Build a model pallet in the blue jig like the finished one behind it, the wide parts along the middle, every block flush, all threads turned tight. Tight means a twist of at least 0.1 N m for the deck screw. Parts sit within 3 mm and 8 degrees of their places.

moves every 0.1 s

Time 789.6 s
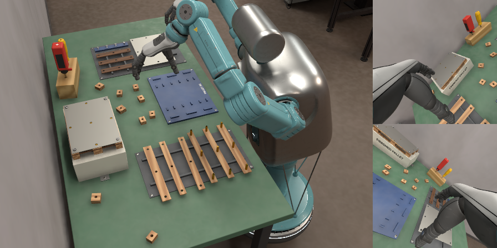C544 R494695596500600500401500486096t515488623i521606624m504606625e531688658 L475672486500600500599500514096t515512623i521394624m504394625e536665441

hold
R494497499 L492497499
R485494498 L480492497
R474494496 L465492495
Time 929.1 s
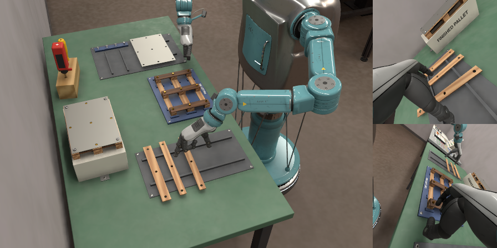C544 R502737600506600499493500400021t517522606i517572608m506544574e500681696 L502737465500600499594500534072t515512623i515394624m506456574e597678467

B492530472
B495519483
B498507493
hold
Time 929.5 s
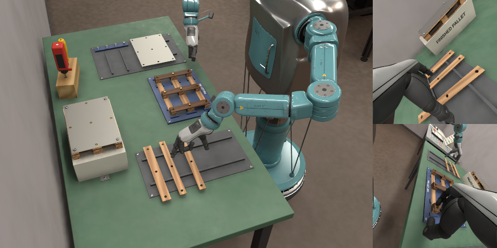C544 R506737599506600499489500401021t517522606i517572608m506544574e512681694 L500737464500600499595500530072t515512623i515394624m506456574e595678460

hold
hold
hold
hold
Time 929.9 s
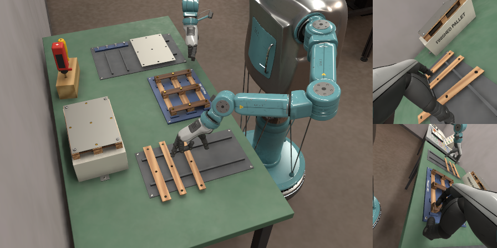C544 R506737599506600499489500401021t517522606i517572608m506544574e511681695 L500737464500600499595500530072t515512623i515394624m506456574e595678460

hold
hold
hold
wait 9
L500502500t501496502i500506502
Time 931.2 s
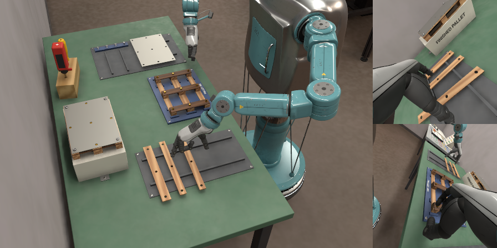C544 R506737599506600499489500401021t517522606i517572608m506544574e511681695 L500737464500600499595500530072t515512623i515394624m506456574e595678460

L500503500t501488502i500512502
L500505499t500485501i499516500
L501505499t500487497i500512496
L501505499t500490492i500510489
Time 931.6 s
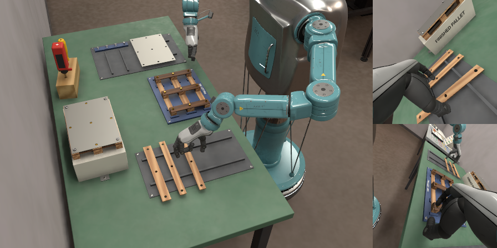C544 R506737599506600499489500401021t517522606i517572608m506544574e511681695 L500739464500600499595500530046t515496623i515413623m506456574e595679460

L500505499t500489485i501511483
L500506499t500490486i501510487
L500506499t501489490i501509493
L501506499t500495495i500503498
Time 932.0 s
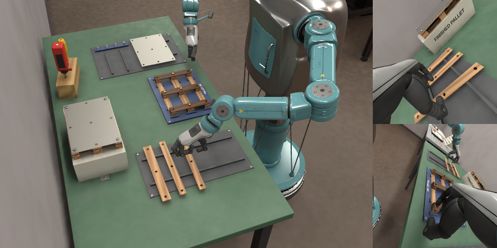C544 R506737599506600499489500401021t517522606i517572608m506544574e511681695 L500742463500600499595500530027t516482608i516426608m506456574e595679460

L501507499i500503500
L501507499t500499499i500501500
L500506499t500497499i500503499m500500498
L500505499501500500500t500498500i500501500m499500500
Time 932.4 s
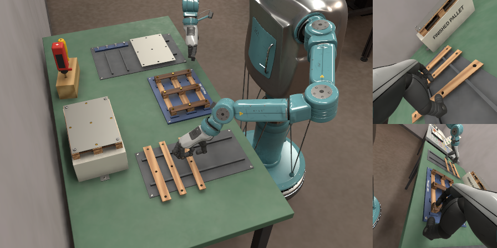C544 R506737599506600499489500401021t517522606i517572608m506544574e511681695 L501744463500600499595500530023t516480606i517428607m506456573e595680460

L500505500i500503499m500500499
L500505500i500500501m500500501
L500505499t501499500i500499500
L501505499
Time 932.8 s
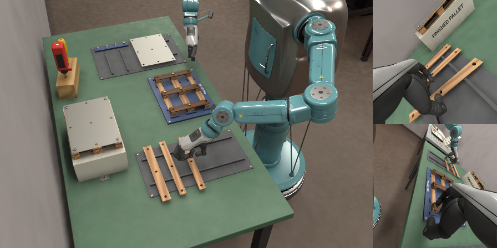C544 R506737599506600499489500401021t517522606i517572608m506544574e511681695 L501746463500600500595500530022t516479606i517428608m506456574e595681461

L501504500
L500504500
L500504500
L500503499
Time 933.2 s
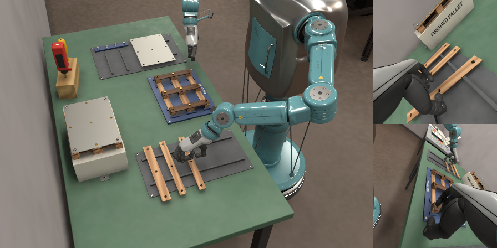C544 R506737599506600499489500401021t517522606i517572608m506544574e511681695 L501748463500600500595500530021t517478606i517428607m506456574e594682461

L500503499
L500503500
hold
L500501501
hold
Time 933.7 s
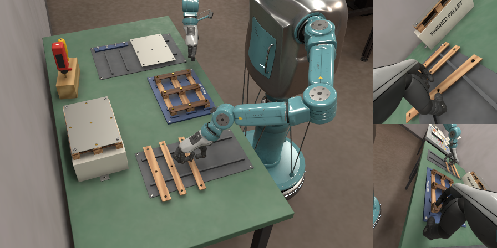C544 R506737599506600499489500401021t517522606i517572608m506544574e511681695 L501749463500600500595500530021t517478606i517428607m506456574e594682461

hold
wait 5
L501505501t500495500i500505500
L502509501
L502508500i500505500
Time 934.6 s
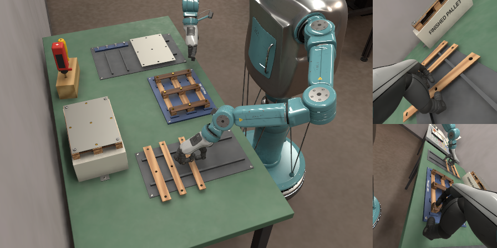C544 R506737599506600499489500401021t517522606i517572608m506544574e511681695 L501751463500600500595500530015t517474606i517432608m506456574e594683461

Li500505500
L500500500i500505500
Lt501498500i501505500
Lt501497500i501505500
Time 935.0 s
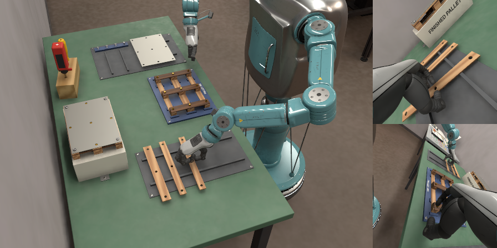C544 R506737599506600499489500401021t517522606i517572608m506544574e511681695 L502752463500600500595500530011t517472606i518437608m506456574e594683461

Lt501496500i501505500
Lt500498500i500502500
L500500500t500499499i500502499m500500499
L500497500t500497498i500504498m500500497
L499493502i501504497
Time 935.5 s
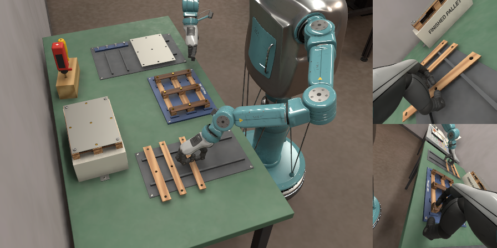C544 R506737599506600499489500401021t517522606i517572608m506544574e511681695 L502751463500600500595500530009t518471607i518438608m506456573e595683461

L497485509t500495498i501506497m500500497
L494480520m500500497
L489480535m500500497
L485484548501499500500m500500497e478496505
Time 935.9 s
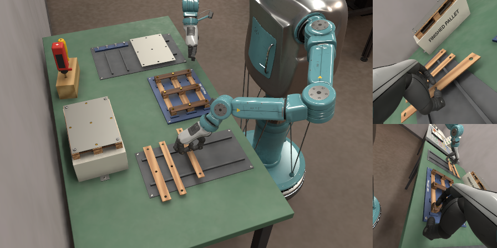C544 R506737599506600499489500401021t517522606i517572608m506544574e511681695 L499744471500600500595500530009t518471607i518438608m506456569e592682461

L483488556
L482490558m500500497
L482492559501500500500
L482494560m500500497e462502518
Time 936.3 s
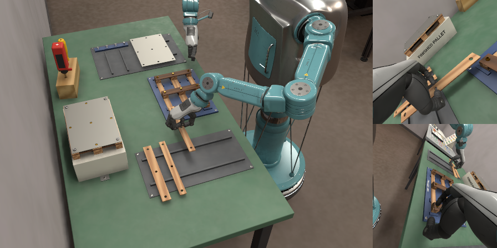C544 R506737599506600499489500401021t517522606i517572608m506544574e511681695 L492739495500600501595500531009t518471607i518438608m506456566e579682466

L482495560501500501500e461502522
L482495560501500501500e461503526
L482496559502500501500m500499498e461504530
L482498559e461503533
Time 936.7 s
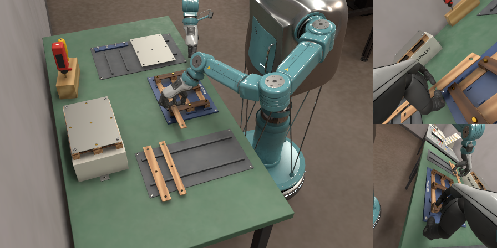C544 R506737599506600499489500401021t517522606i517572608m506544574e511680695 L484738521499600503595500531009t518471607i518438608m506456564e562683477

L483499557501499500500
L484502554
L487506546501500501500
L490510536
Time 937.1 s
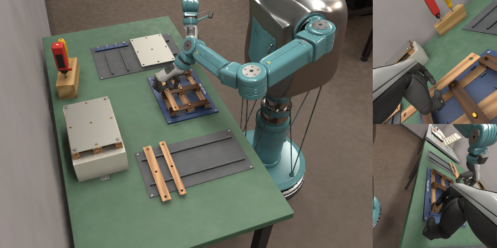C544 R506737599506600499489500401021t517522606i517572608m506544574e511681695 L477738544499600504595500532009t518471607i518438608m506455562e548686492

L493513522
L496514511e495505511
L499509503
L500503500
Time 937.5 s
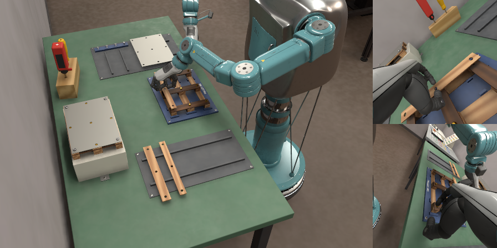C544 R506737599506600499489500401021t517522606i517572608m506544574e511681695 L475743550498600505595500532009t518471607i518438608m506455562e546688498

hold
hold
L500504500
L500507500499500499500
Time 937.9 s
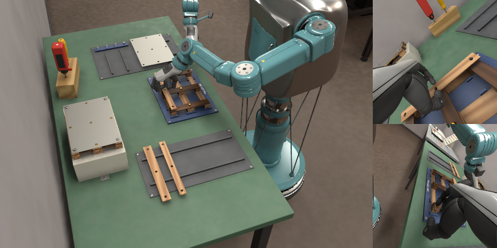C544 R506737599506600499489500401021t517522606i517572608m506544574e511681695 L475744550498600505595500532009t518471607i518438608m506455562e546689498

L499507500
L499505500
L500503500
hold
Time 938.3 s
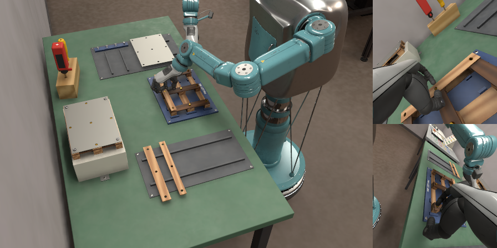C544 R506737599506600499489500401021t517522606i517572608m506544574e511681695 L475746550499600504595500532009t518471607i518438608m506455562e545689498

hold
hold
L500501500
L500502500
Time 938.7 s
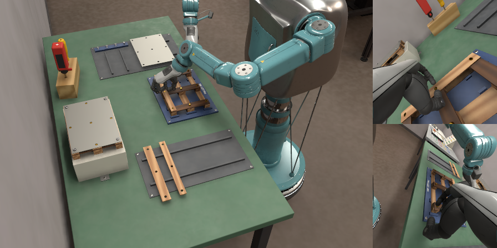C544 R506737599506600499489500401021t517522606i517572608m506544574e511681695 L475747550499600504595500532009t518471607i518438608m506455562e546690499

hold
hold
L500502500t500498499i501503499
L500503500t500501500i500501500
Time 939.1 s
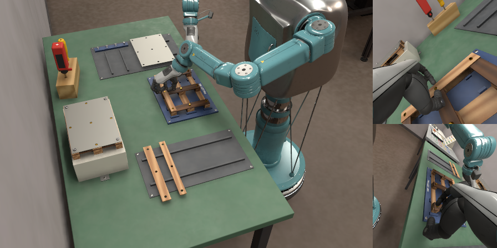C544 R506737599506600499489500401021t517522606i517572608m506544574e511681695 L475747550499600504595500532009t518470607i518438608m506455562e546690499

Li500499500
L500502500t500502500i500498500
L500500500t500503500i500497500
L500497499t499504501i499497500
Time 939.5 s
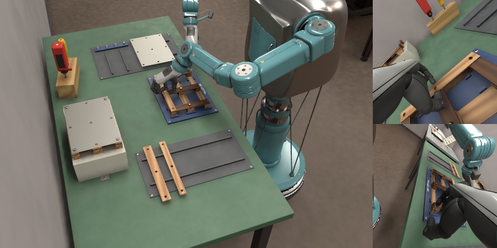C544 R506737599506600499489500401021t517522606i517572608m506544574e511681695 L475747550499600504595500532013t518473607i518436608m506455562e546690499

L501487493t499508500i499491500m500501504
L502479484t499505500m500501506
L503480466t499503499i499495499m500500507
L505486450499500500500t500500499m500500506e521486466
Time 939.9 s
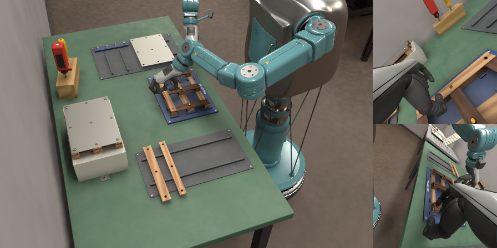C544 R506737599506600499489500401021t517522606i517572608m506544574e511681695 L476740539499600503595500532022t517479607i517428608m506456569e548687493

L506492441m500500506
L507497438499499499500
L507500437
L507501437e530495473
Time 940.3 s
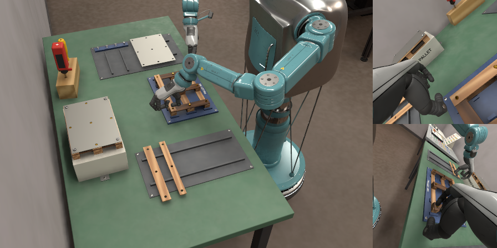C544 R506737599506600499489500401021t517522606i517572608m506544574e511681695 L479739513499600502595500532022t517479606i517428607m506456574e560684478

L507501437499500500500e529494476
L507501437e528495480
L507503438e525497484
L507504438499499499500
